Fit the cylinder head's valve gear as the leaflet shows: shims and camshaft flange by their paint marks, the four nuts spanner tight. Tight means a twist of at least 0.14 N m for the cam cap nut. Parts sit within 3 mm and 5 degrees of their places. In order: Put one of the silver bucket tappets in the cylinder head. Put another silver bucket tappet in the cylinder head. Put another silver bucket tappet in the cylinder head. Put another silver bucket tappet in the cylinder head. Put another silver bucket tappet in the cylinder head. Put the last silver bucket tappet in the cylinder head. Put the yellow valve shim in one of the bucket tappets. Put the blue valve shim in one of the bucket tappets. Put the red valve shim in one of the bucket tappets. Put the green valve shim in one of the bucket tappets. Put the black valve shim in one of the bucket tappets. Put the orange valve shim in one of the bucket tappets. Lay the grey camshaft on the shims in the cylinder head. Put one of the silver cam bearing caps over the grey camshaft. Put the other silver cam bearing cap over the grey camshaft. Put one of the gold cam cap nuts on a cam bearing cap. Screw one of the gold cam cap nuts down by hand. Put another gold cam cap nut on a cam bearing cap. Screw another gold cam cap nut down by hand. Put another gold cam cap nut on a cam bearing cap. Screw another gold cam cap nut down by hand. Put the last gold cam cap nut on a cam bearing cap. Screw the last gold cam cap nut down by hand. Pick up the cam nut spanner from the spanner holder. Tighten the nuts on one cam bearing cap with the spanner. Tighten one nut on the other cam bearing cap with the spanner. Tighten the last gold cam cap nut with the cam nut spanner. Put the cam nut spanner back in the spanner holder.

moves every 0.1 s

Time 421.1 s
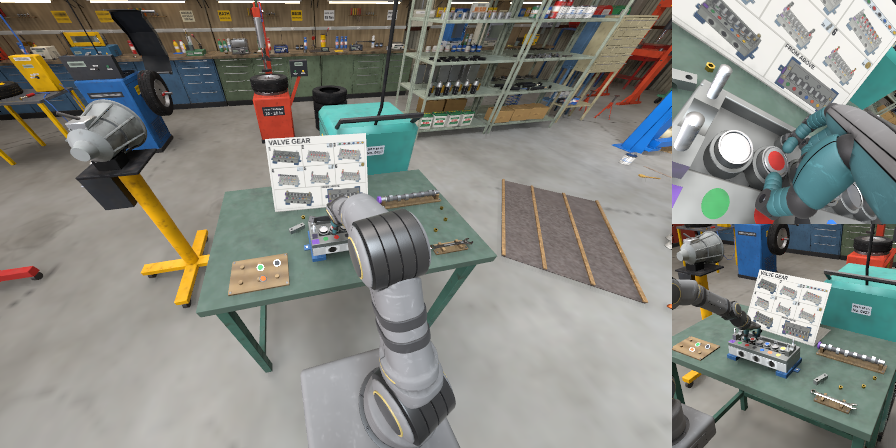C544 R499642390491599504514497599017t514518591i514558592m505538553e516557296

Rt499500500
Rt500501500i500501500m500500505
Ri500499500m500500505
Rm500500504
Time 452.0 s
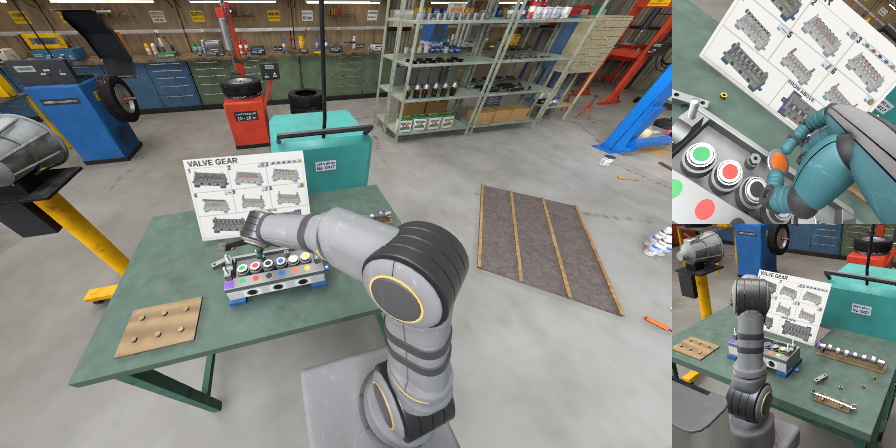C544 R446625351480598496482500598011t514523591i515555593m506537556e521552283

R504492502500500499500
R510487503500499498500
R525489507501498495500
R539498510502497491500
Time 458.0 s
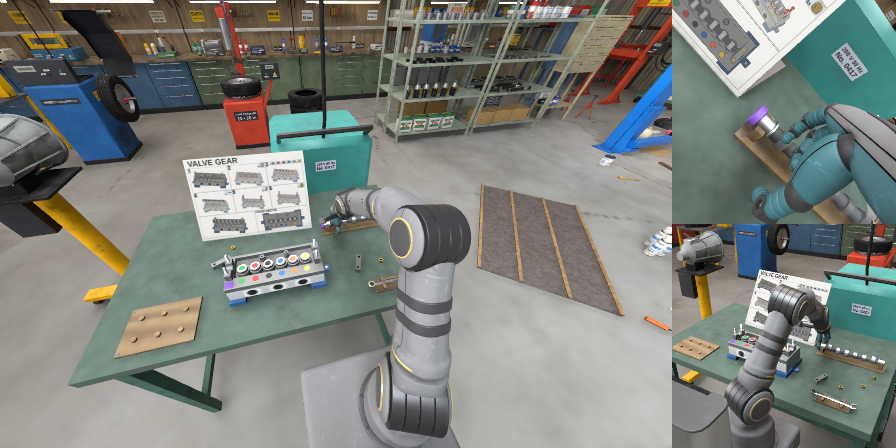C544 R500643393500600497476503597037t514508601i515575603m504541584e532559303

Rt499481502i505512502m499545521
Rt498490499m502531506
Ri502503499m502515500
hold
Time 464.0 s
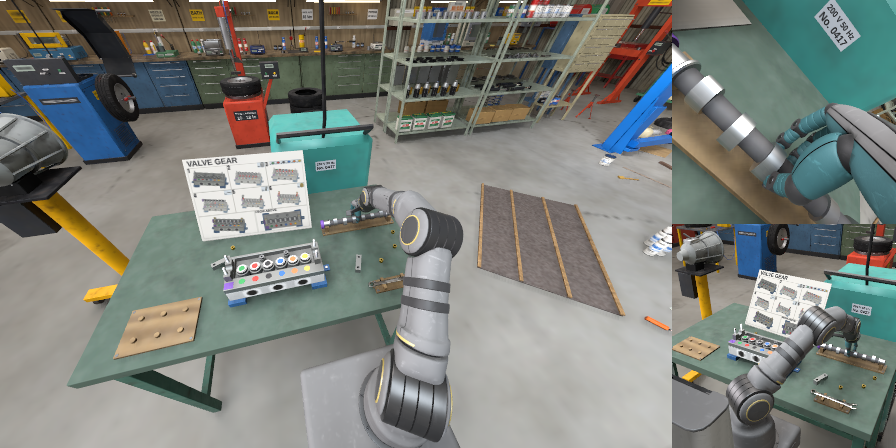C544 R520655415500600500476500597015t510525603i519554606m500550605e543577319

R512468482
R513474479t504528488m504485492
R512482483
R507488489t501529487
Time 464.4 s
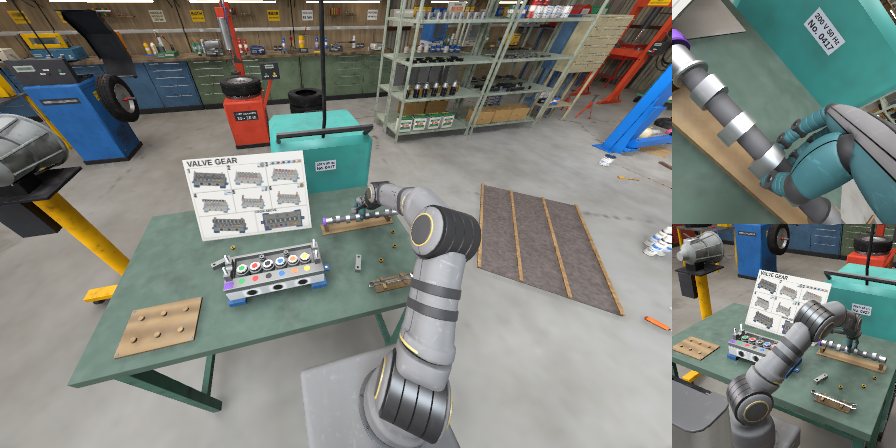C544 R523647410500600500476500597014t513524604i519554606m500548604e545570314

R504493494
hold
hold
hold
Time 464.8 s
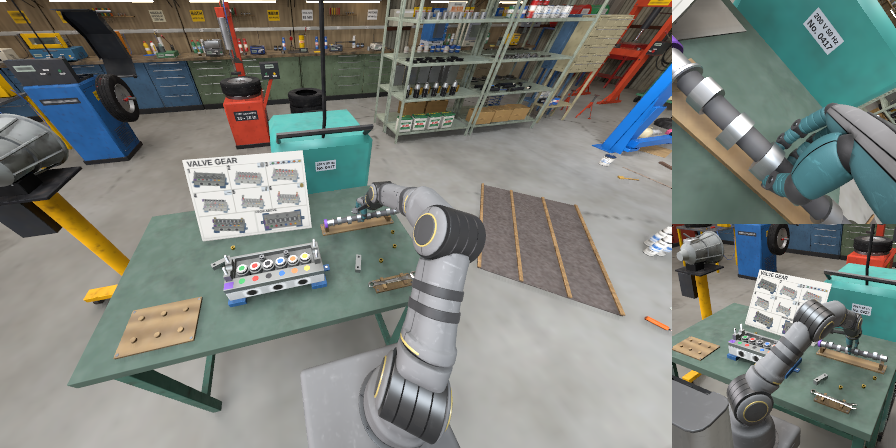C544 R524646409500600500476500597014t511524604i519554606m500549605e546569312

hold
Rt501529487m504485491
R500496499
hold
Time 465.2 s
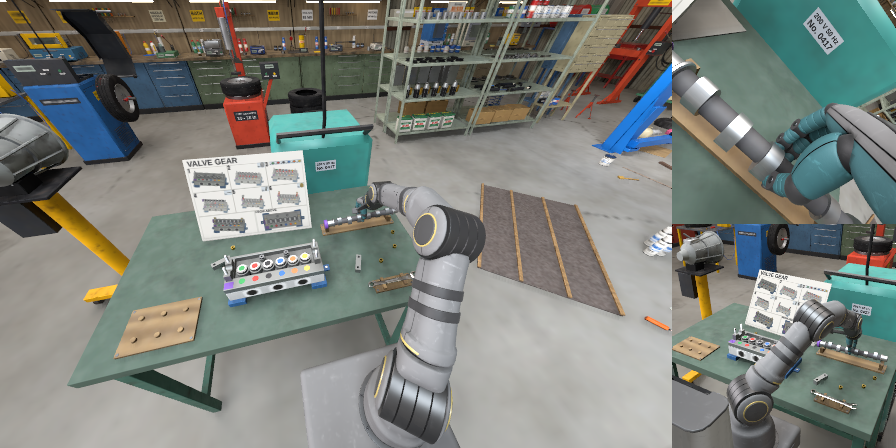C544 R524646409500600500476500597014t510525604i520553605m506550605e546569312

Rt501528487m500487493
hold
hold
Rt508527488m497487493 B500502500
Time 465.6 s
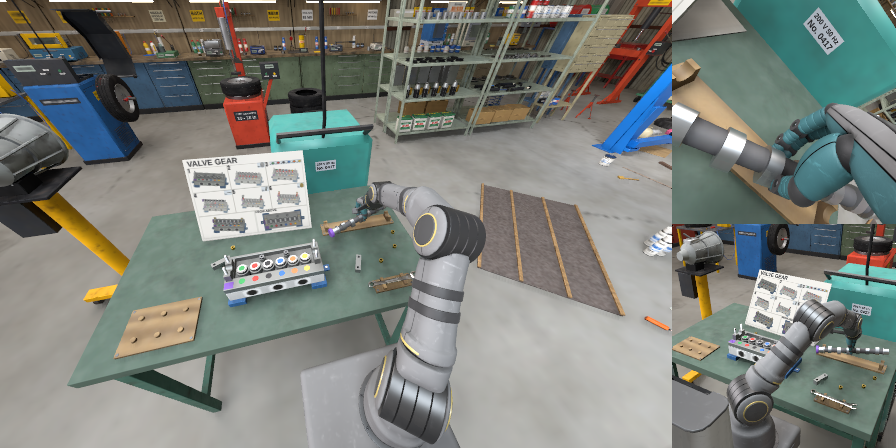C544 R524646409500600500476500597013t504526602i520551605m508551605e546569312

B499509500
Rt511527489m496486493 B498520500
R498495498 B498531501
Rt511527488m498485492 B497541501
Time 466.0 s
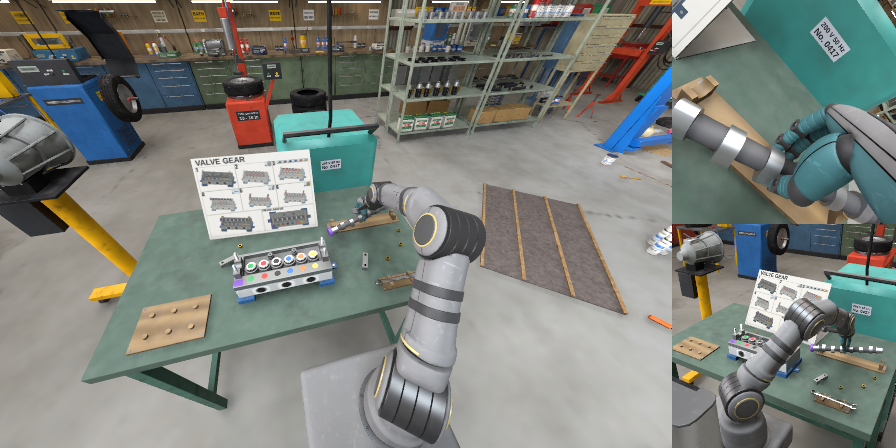C544 R524646409500600500476500597013t506525603i519552605m505551605e545569312

B496550501
B495558501
B495565501
B495569501
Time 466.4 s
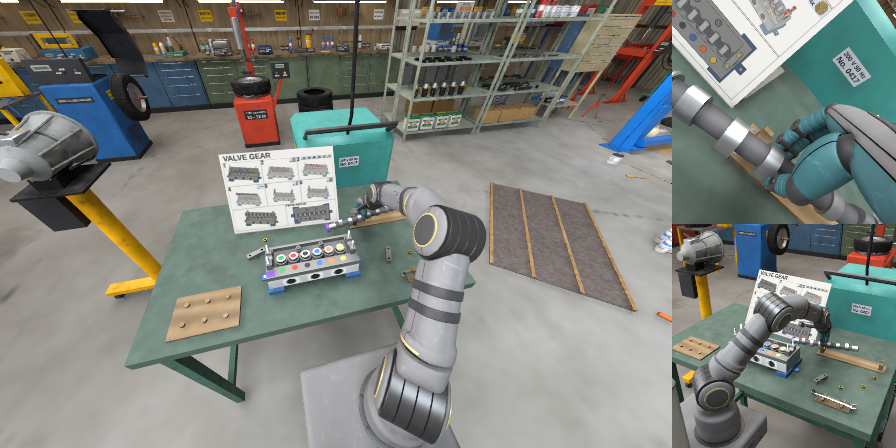C544 R524646409500600500476500597014t509525603i519553605m506550605e549569313

B495572501
B494573502
B494573502
Rt508528487 B495571501
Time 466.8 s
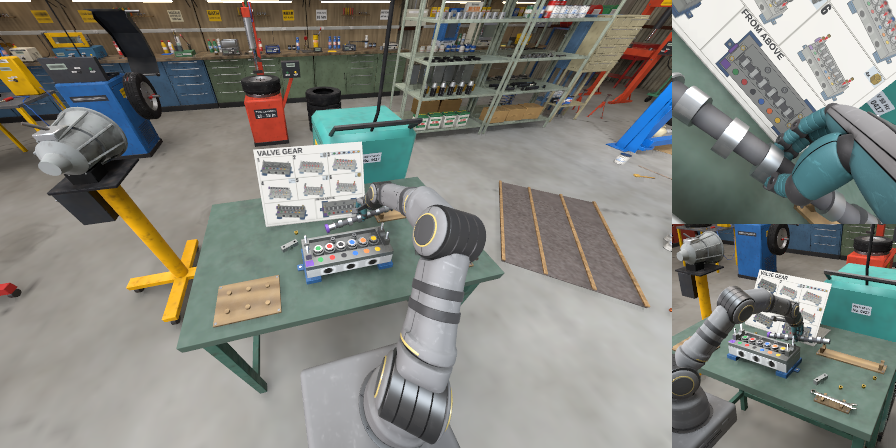C544 R524646409500600500476500597014t509525603i519553605m506550605e549569314

B495567501
B495561501
B496553501
B497545501
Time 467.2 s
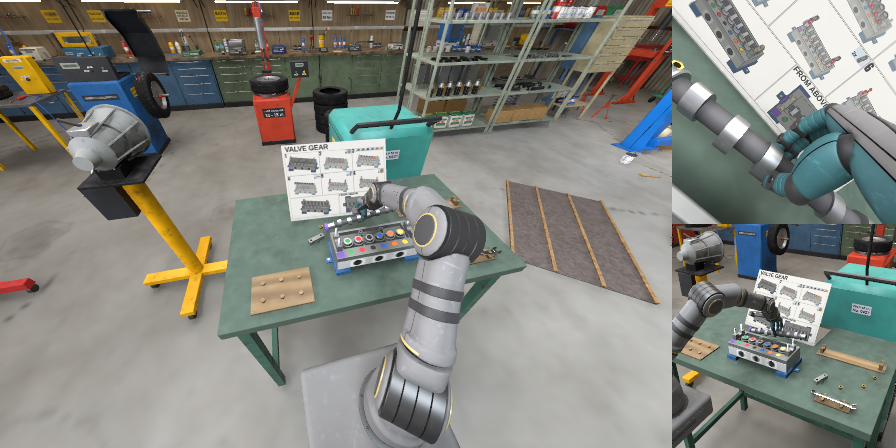C544 R524646409500600500476500597014t511525603i519553606m506550605e546569313

B497536501
B498525501
B499514500
hold
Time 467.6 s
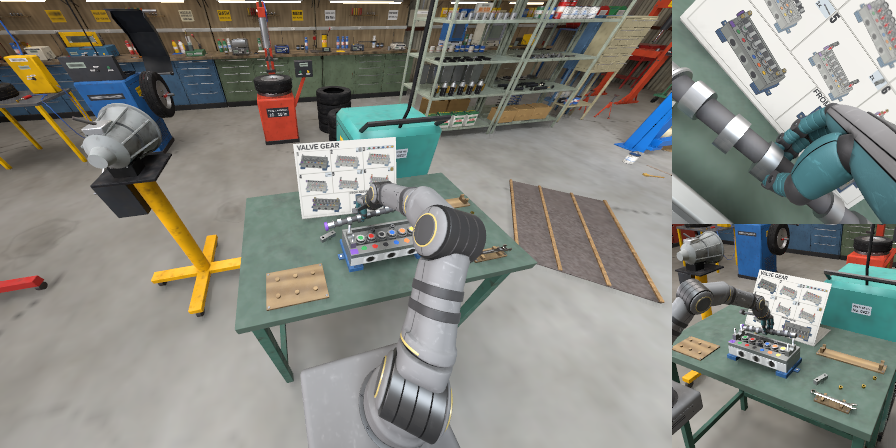C544 R525646409500600500476500597014t511525603i519553606m506550605e547569312

hold
hold
hold
hold
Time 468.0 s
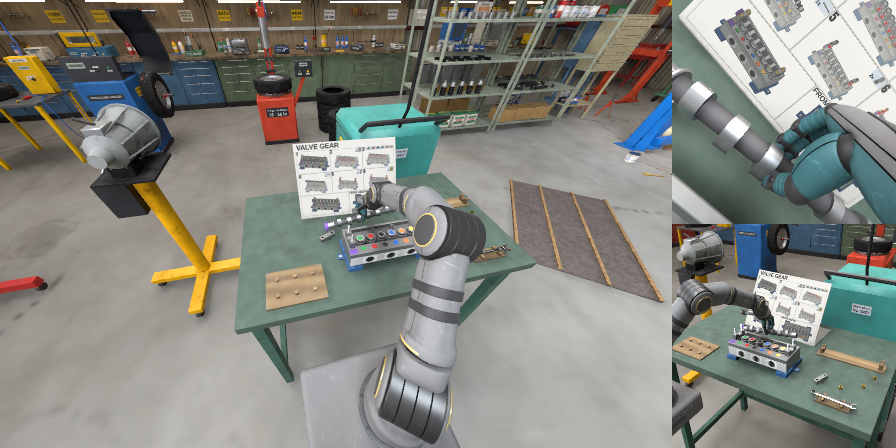C544 R524646409500600500476500597014t511525603i519553606m506550605e546569312

R501486499
R502474497
R506458491
R511447482
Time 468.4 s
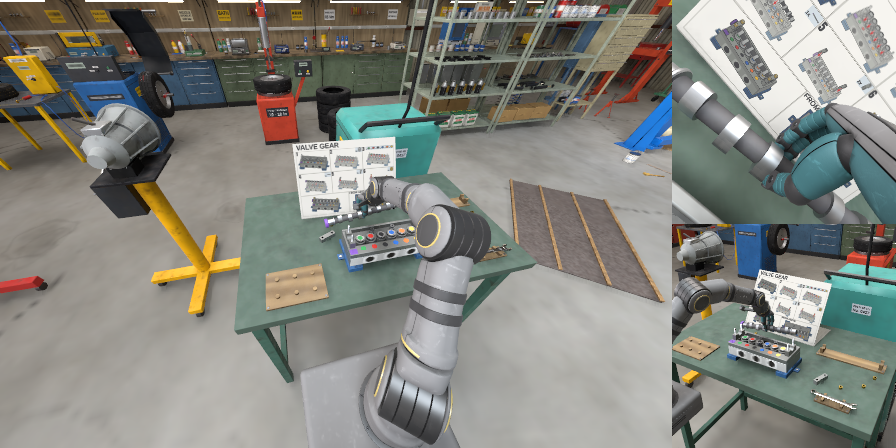C544 R525639407500600500476500597014t511525603i519553606m506550605e546567310

R518442472
R523441464
R528450456
R531462451499501500500
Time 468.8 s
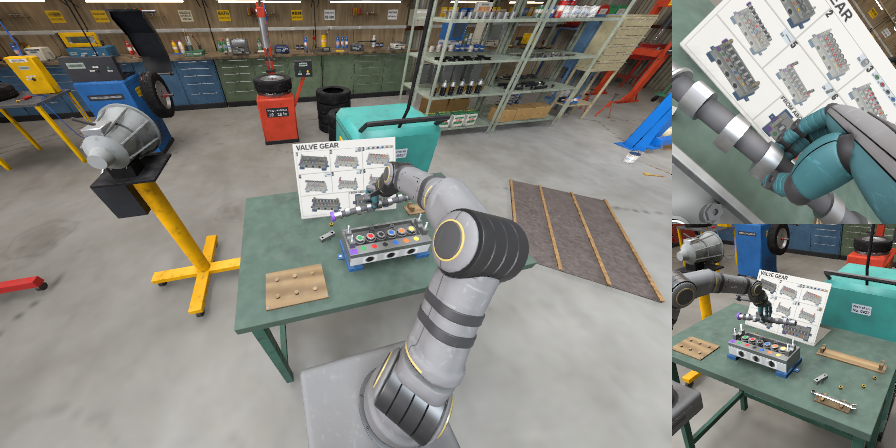C544 R532623397500600501476499597014t511525603i519553606m506550605e547559298

R531480451
R527495456
R521505467
R514509478
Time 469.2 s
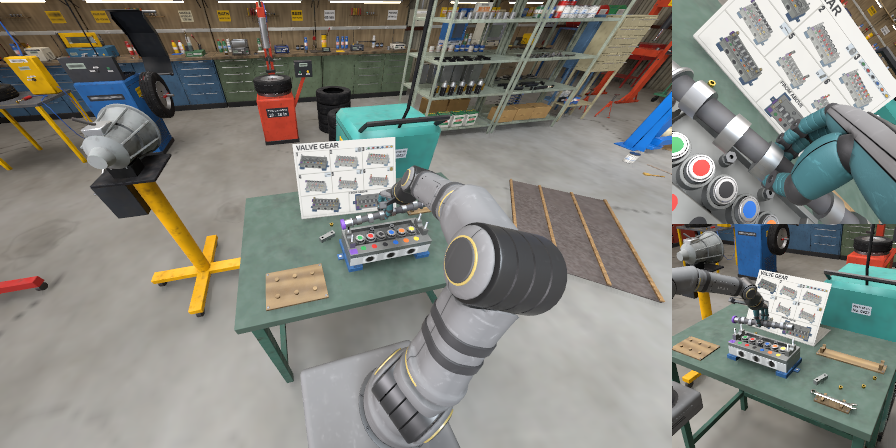C544 R540622385500600500477500597014t511525603i519553606m506550605e544553285

R508507488
hold
R502499498500500500500
R501497499
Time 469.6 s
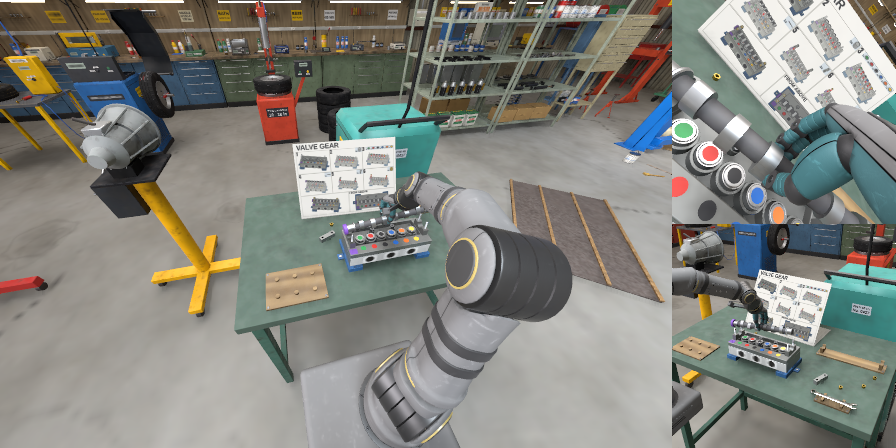C544 R541624382500600500477500597014t511525603i519553606m506550605e544552284

hold
hold
R502502501499501506500
R504508502497501511500
R504515502497501512500
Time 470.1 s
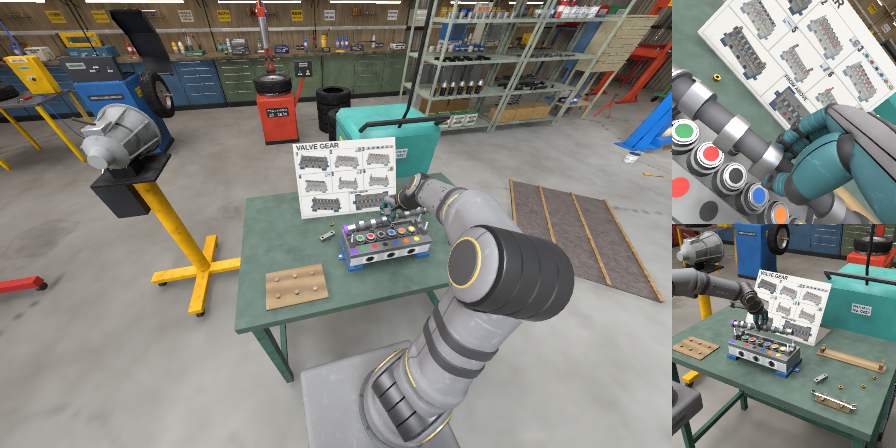C544 R541625383496600499477500597014t511525603i519553606m506549605e546553284

R503519501
R501520500
R500518499
R500515499
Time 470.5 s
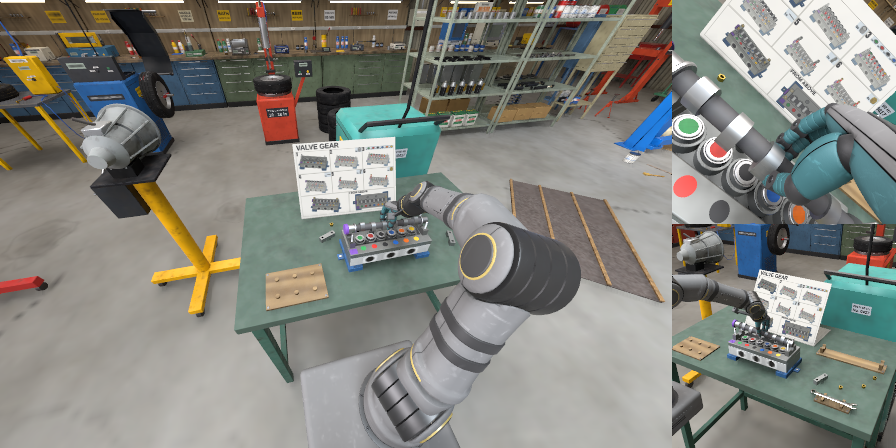C544 R542632383489599497478500597014t511525603i519553606m506550605e551555287

R500512500
R500509500
R500508500
R500506500
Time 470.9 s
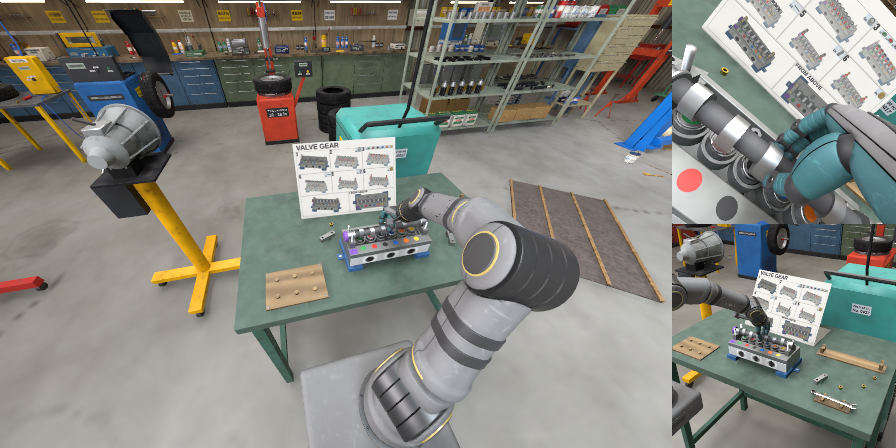C544 R542636383489599497478500597014t511525603i519553606m506550605e552556289

R500507499t505521493i498486495m499489494
Rt502508498i500495498m499496498
Rt500499500i500501500m500501500
Ri500501500
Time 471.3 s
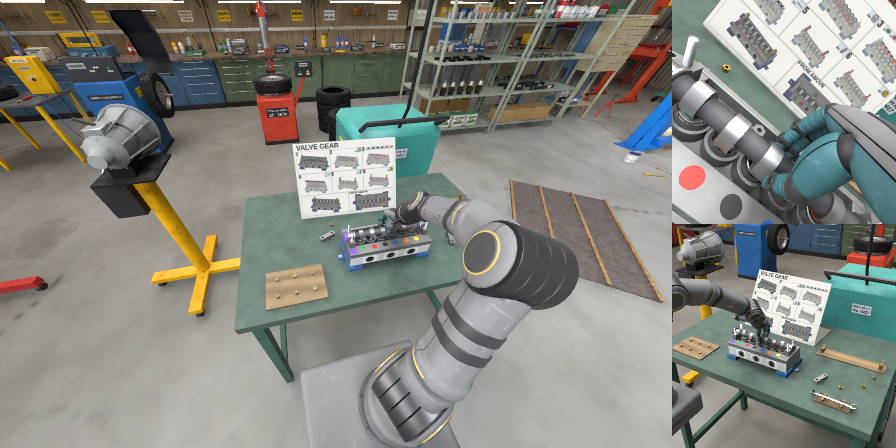C544 R542638383489599498478500597016t511524604i520554606m506550605e553557289

Rt500498500i500501500m500502500
R500500500t500498500i500502500m500502500
Rt501495500i500505500m500507500
Rt502488500i500510499m500513499
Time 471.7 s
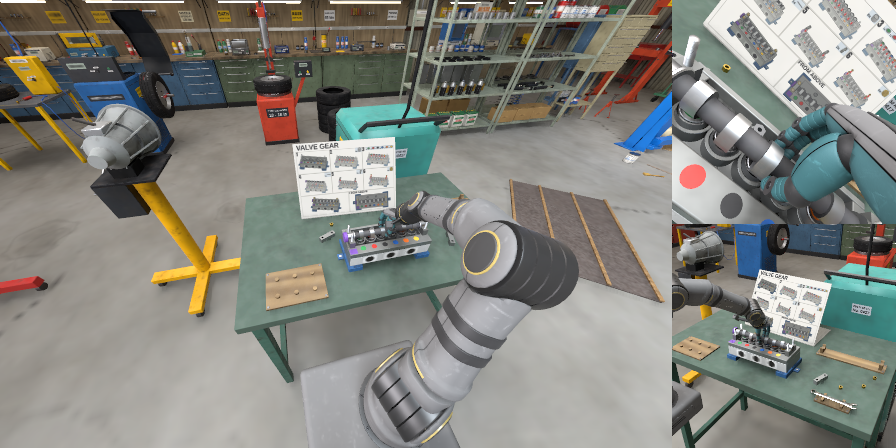C544 R542638383489599498478500597026t511520604i520559606m506556606e553557289

Rt502484500i500511499m500514499
Rt502486500i500507500m499509500
Rt501497500
Rt500502500
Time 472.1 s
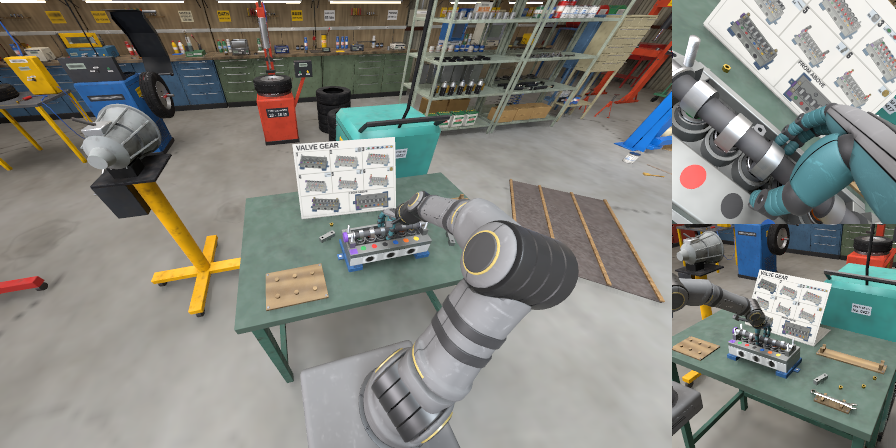C544 R542638383489599497478500597048t513507604i520568606m505568605e553557290

Rt500504501
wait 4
R500500501
hold
hold
hold
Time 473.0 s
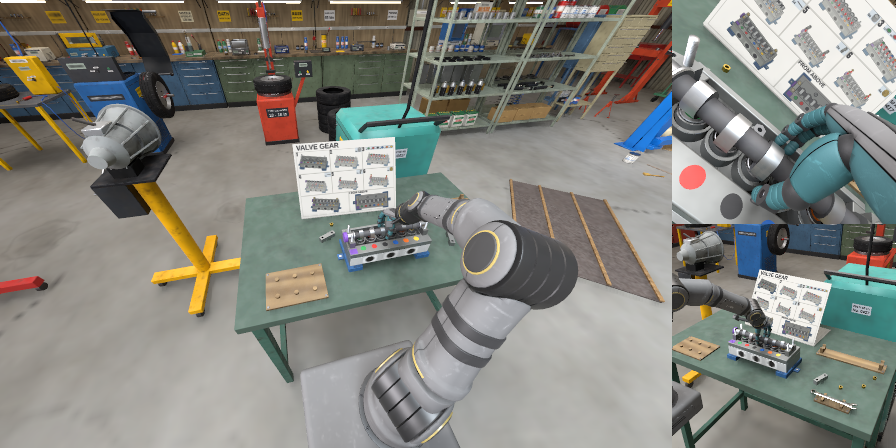C544 R542638383489599497478500597045t513510605i520568606m505568605e553557290

R500490501t500497500i500503500m500504500
R498480501500501500500t500491500i500509500m500509500
R494470502500506499500t500486500i500514500m500514500
R487465504500512499500t500487500i500512500m500512500
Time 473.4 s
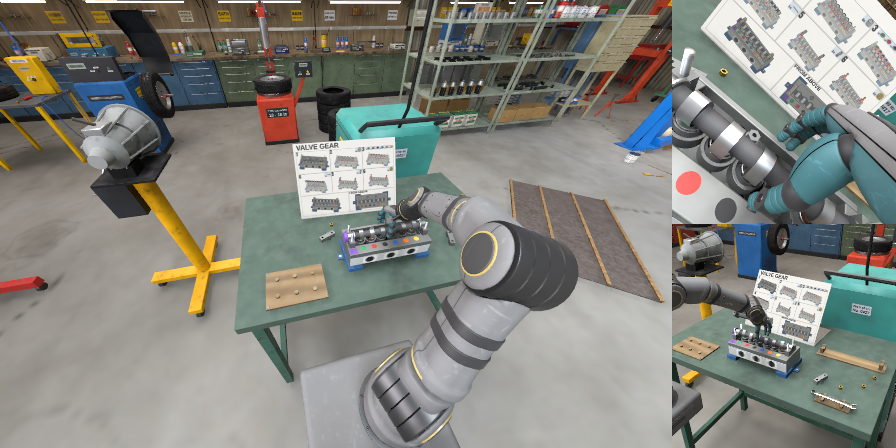C544 R542635383489599498478500598057t513505605i520574606m505574605e551555288

R475466507500520498500
R463468510500527497500
R450476514500531497500
R441483516500532497500
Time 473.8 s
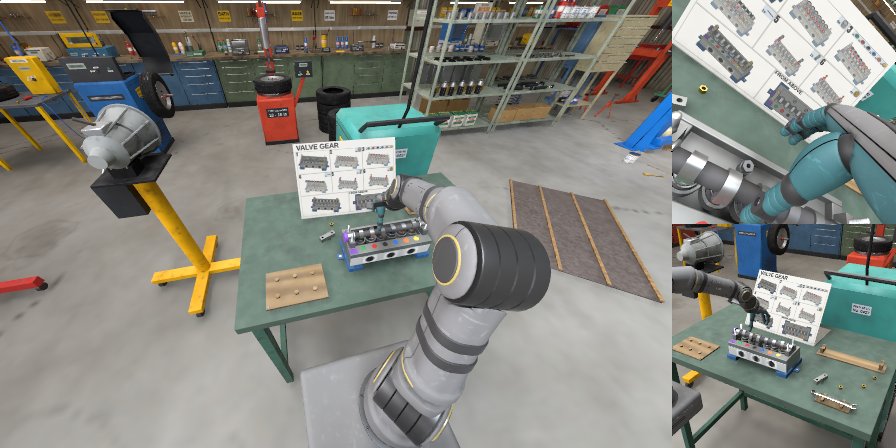C544 R532625386491600499502501600077t513494605i520584606m505583605e539552286

R438495518500535497500
R438506519500538496500
R440519519500541495500e475520547
R442530519501541495500
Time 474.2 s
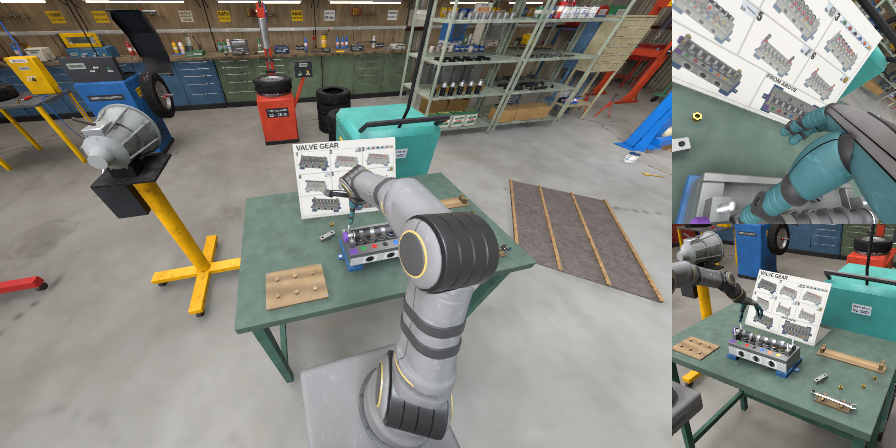C544 R514625391495600500539503592077t513494605i520584606m505584605e531555294

R446540517501538495500
R451545515500534496500
R459544512500528497500
R468539509500522498500
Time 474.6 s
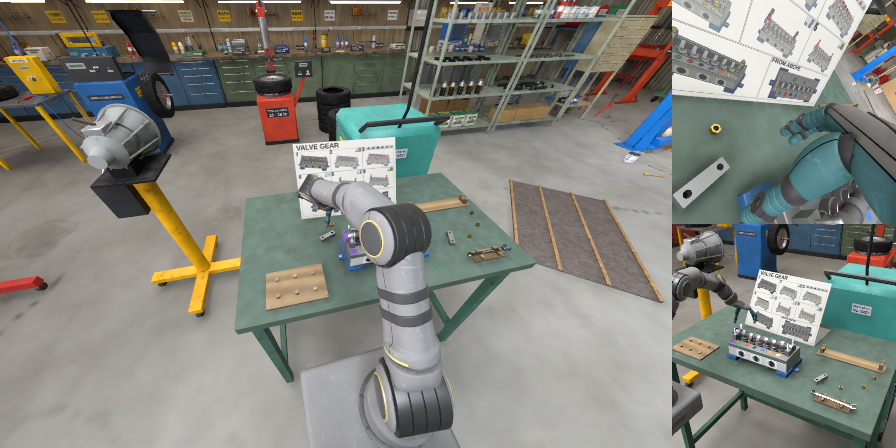C544 R500636395499600500568501574077t513494605i520584606m505584605e521566311

R478530506500515499500
R486520504500510499500
R492511502500506500500
hold
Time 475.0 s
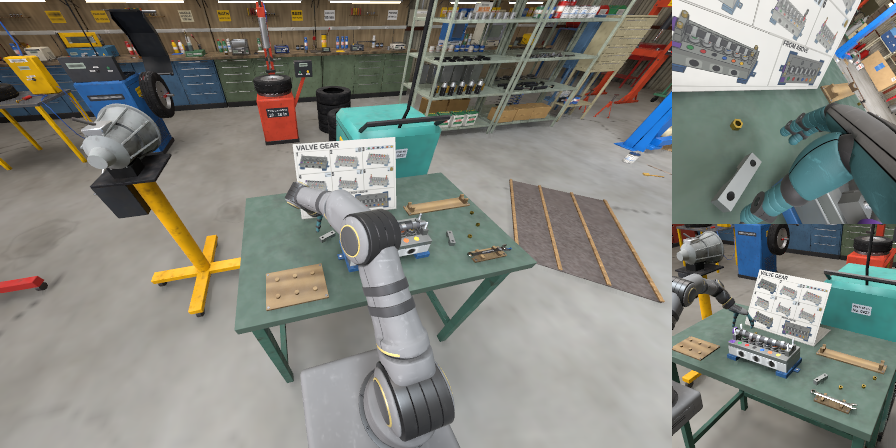C544 R492645397500600500580500561077t513494605i520584606m505584605e515574317

hold
hold
hold
R500509500
R500519500
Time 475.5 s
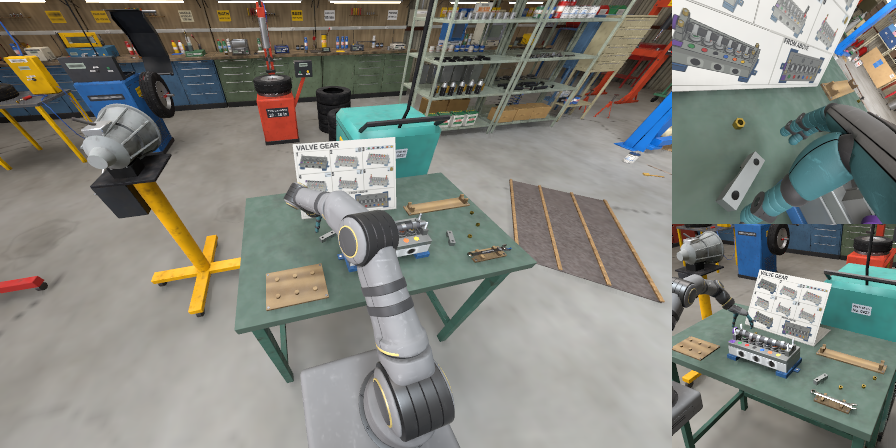C544 R492646397500600500580500560077t513494605i520584606m505584605e514575317

R500529500
R500533500
R500530500
R501525499
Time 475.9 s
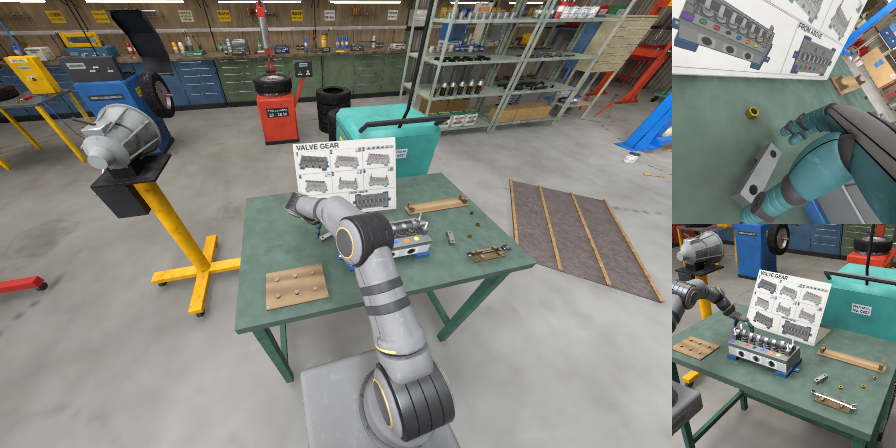C544 R492654397500600500580500560077t513494605i520584606m505584605e513578319

hold
R501508499
hold
Rt500502500i500499500m500498500
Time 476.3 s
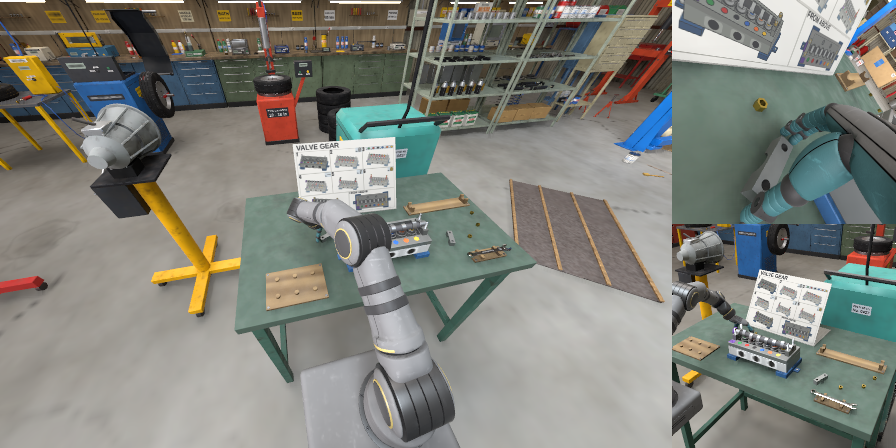C544 R492659397500600500580500560077t513494605i520584606m505584605e512580320

Rt500504500i500497500m500495500
R500500501t500504500i500497500
Rt500503500i500497500m500495500
Rt500503500i500497500m500495500
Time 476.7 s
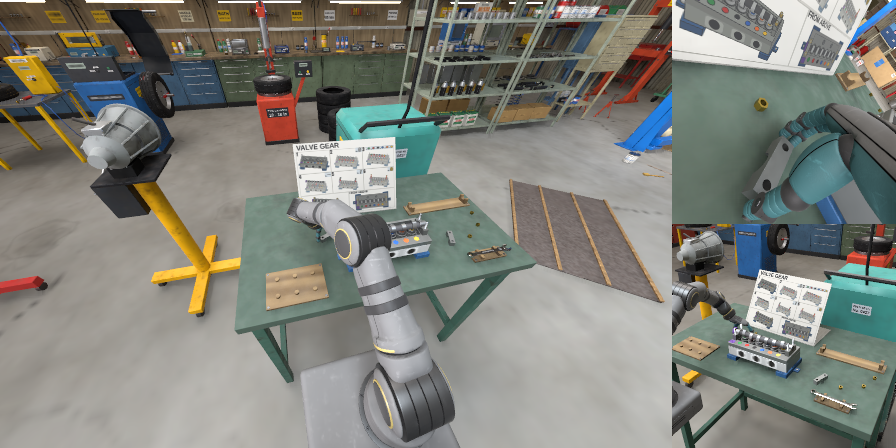C544 R492659397500600500580500560068t513499605i520580606m505578605e512580320

R501500500t500503500m500495500
Rt500503500i500498500m500495500
Rt500498500i500498500m501500500
Ri500498500m500501500
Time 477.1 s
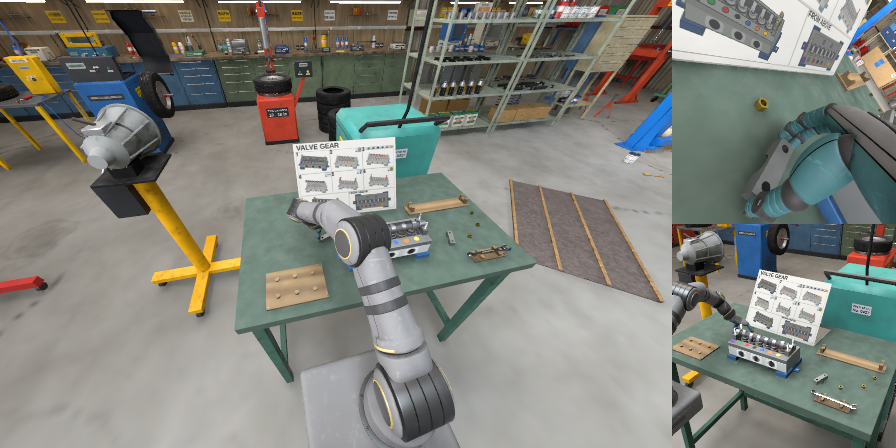C544 R492659397500600500580500560064t513500605i519577606m505575605e512580320

Ri501498500
Rt500499500i501498500
Rt500499500i500498500
Ri500498500
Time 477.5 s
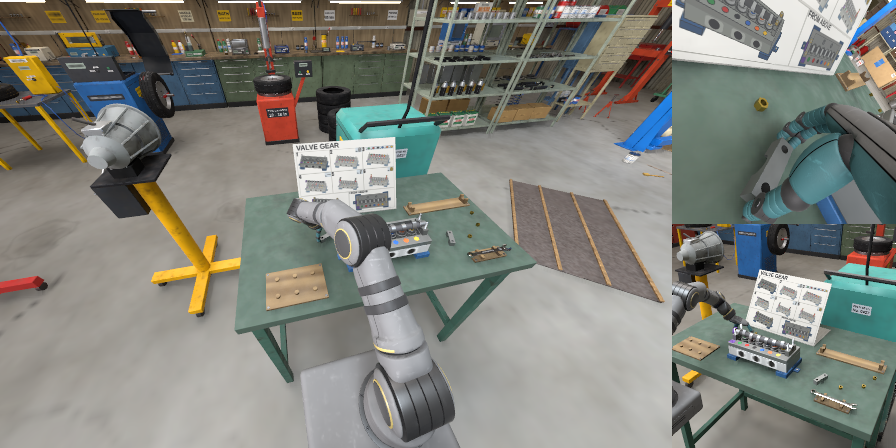C544 R492659397500600500580500560065t513498605i520575606m505576605e512580320

Rt500499500i500497500
hold
Ri500497500
Rt500499500
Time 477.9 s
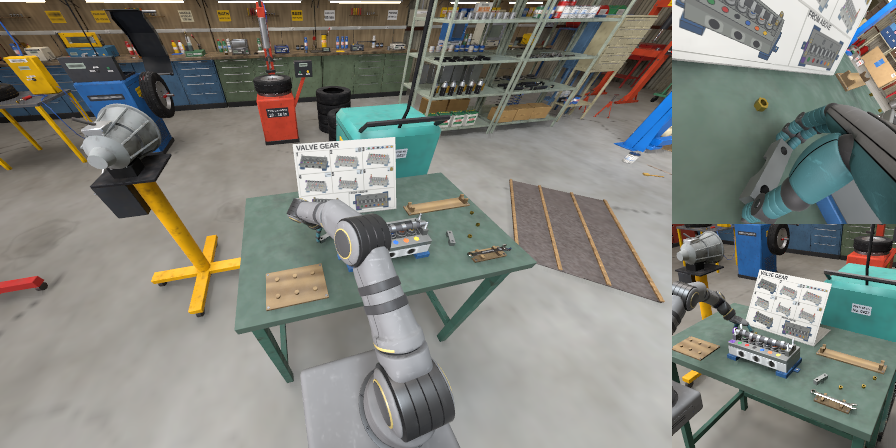C544 R492659397500600500580500560065t513497605i520572606m505576605e512580320

Ri500497500
Rt500507501i500499500m500497500
Rt501516501i499495499m500493499
Rt501523501i499492500m500490499
Rt501519501i499489500
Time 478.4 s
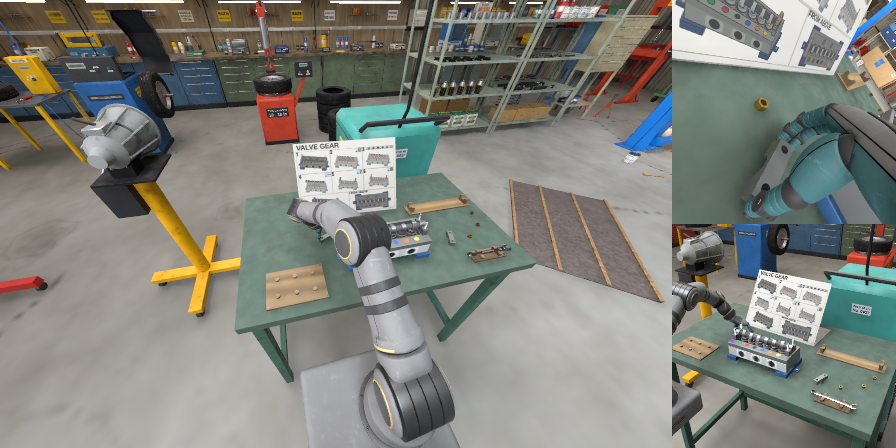C544 R492659397500600500580500560060t513501605i520572605m505573605e512580320

R500500500t500519500i499487499m500490499
hold
hold
hold
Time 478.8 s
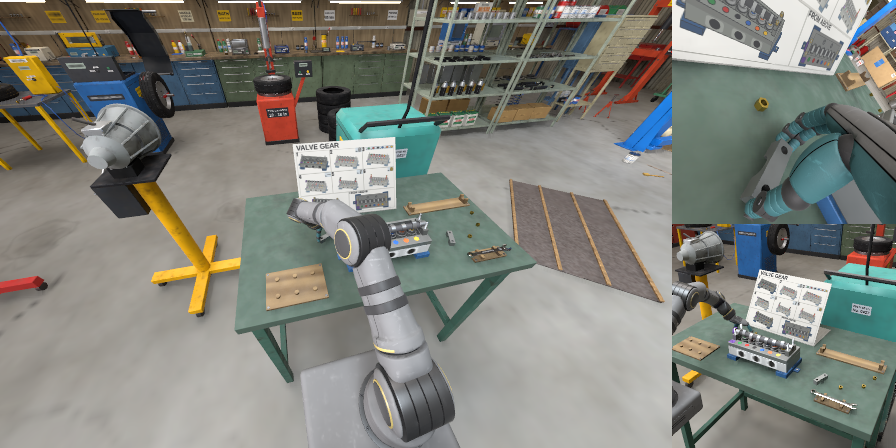C544 R492659397500600500580500560059t512500605i520571606m505572605e512580320

hold
R501500500
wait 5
R501500500
hold
hold
R501492500t502520500i499489499m500492499
R502483499500498500500
R504471497500491500500
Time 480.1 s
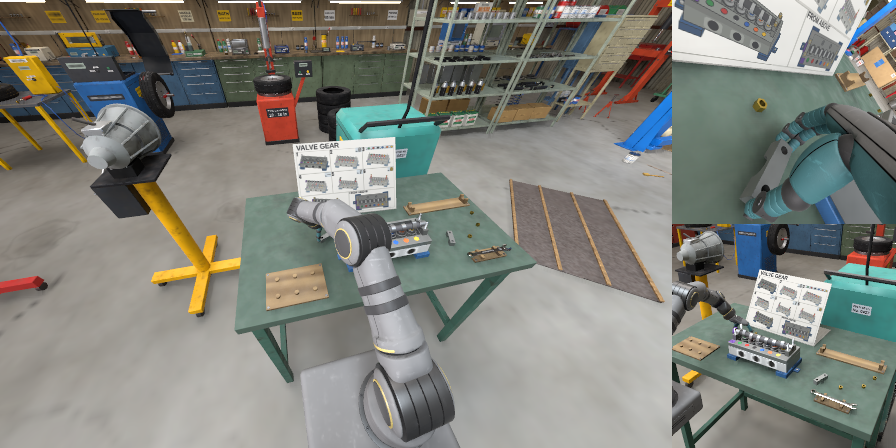C544 R492659397500600500580500560059t512500605i520571606m505571605e513579320

R506461495500482500500
R508451492500473500500e527460473
R511443490500466500500
R513438487500463500500
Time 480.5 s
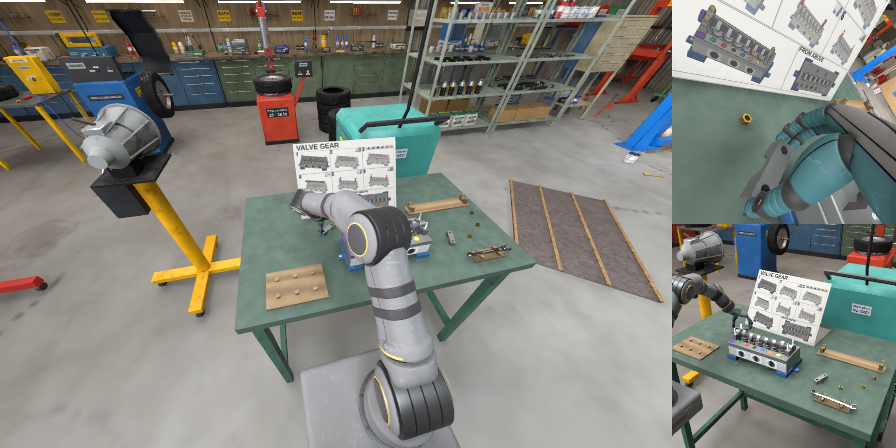C544 R493647396500600500568500573059t513500605i520571605m505571605e519568313

R516438483500461500500
R520445479500460500500
R524455476500460500500
R529468471499460500500
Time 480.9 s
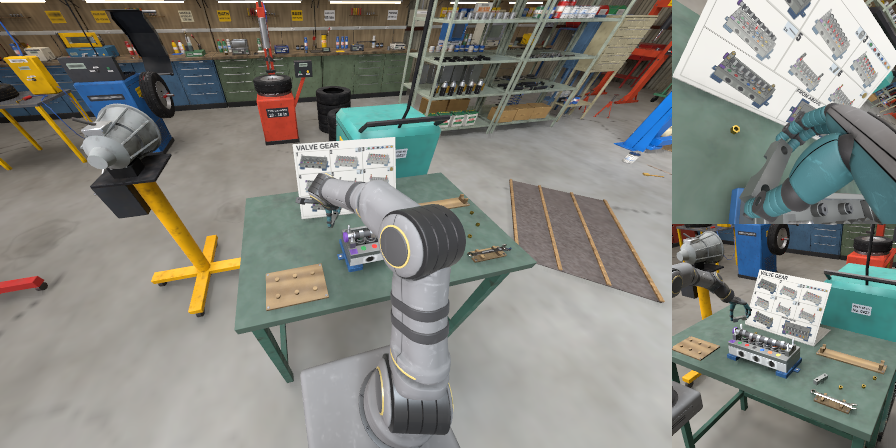C544 R499628390500600500528500596059t513500605i520571605m505571605e529556298

R532480468499462500500
R533489467500465500500
R531496470500470500500
R524500477501478501500
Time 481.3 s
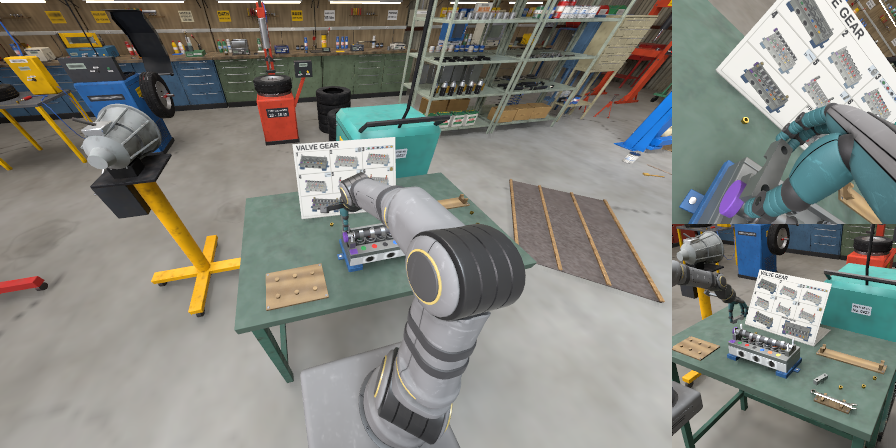C544 R508623380500600500490500599059t513500605i520571605m505571605e532550282

R517504486501486501500
R510504493
hold
R502501499499499500500
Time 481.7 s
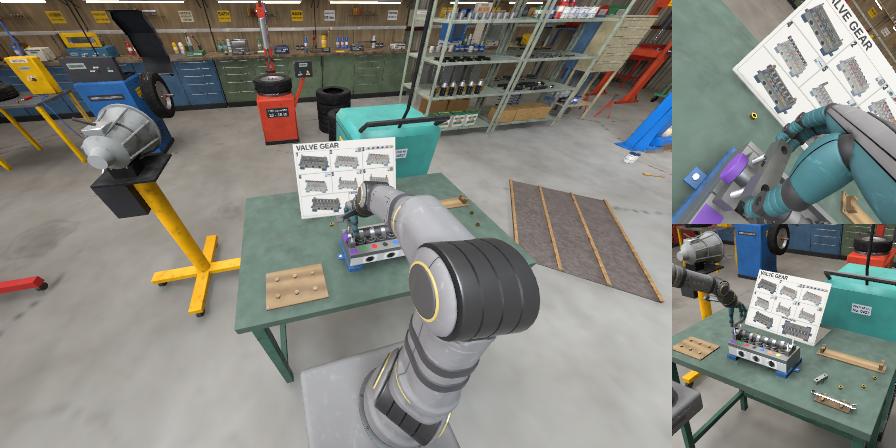C544 R512624376500600501478499597059t513500605i520571605m505571605e531550278

hold
hold
hold
R499504502500500499500
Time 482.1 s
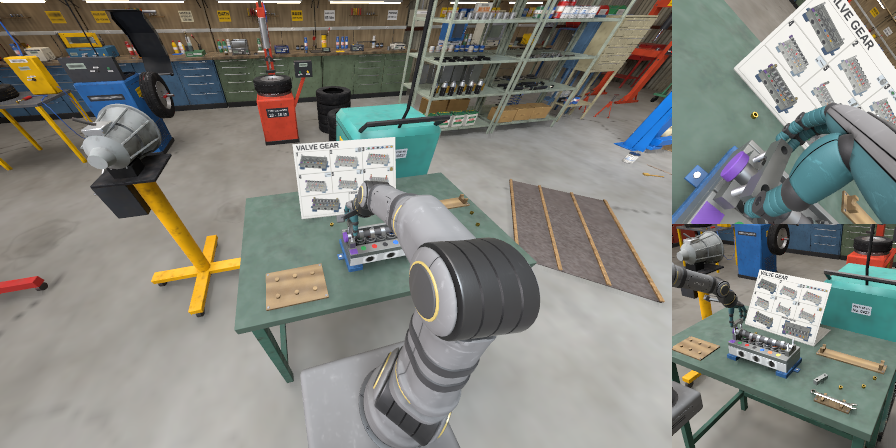C544 R513624376500600500477500597059t513500605i520571605m505571605e531550278

R497509504500501499500
R497513504
R498516503
R500516501
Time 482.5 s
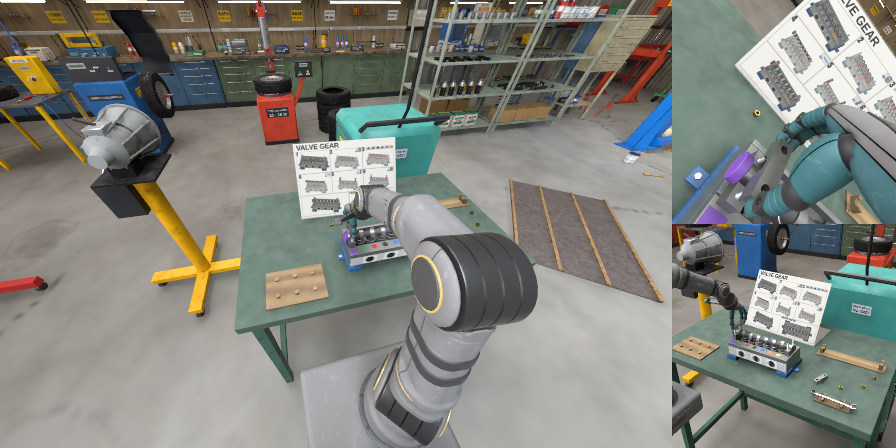C544 R512628377501600500478500598059t513500605i520571605m505572605e532550280

R500517500
R500515500
R500513500t500515501i500492500m500494499
R500509500t500505501i500497500m500498500
